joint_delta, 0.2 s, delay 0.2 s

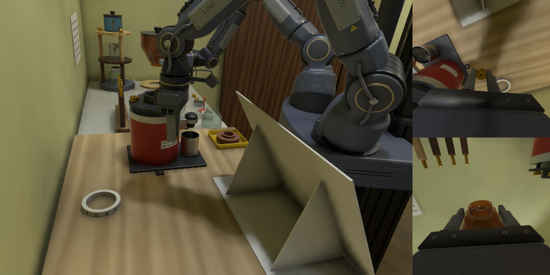R joints 18 45 -11 100 -67 -69 20, 620 -246 262, 82 57 0, -57 82 0, 79. L joints -19 41 -18 95 -11 47 6, 497 173 161, 0 0 -100, 12 99 0, 23. Torso joints 535. Base. Camera 406 836 470, 1 -91 -42, -100 -5 7

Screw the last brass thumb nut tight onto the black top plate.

R500500500500500500500498 L424490536393497647500496 B500500500
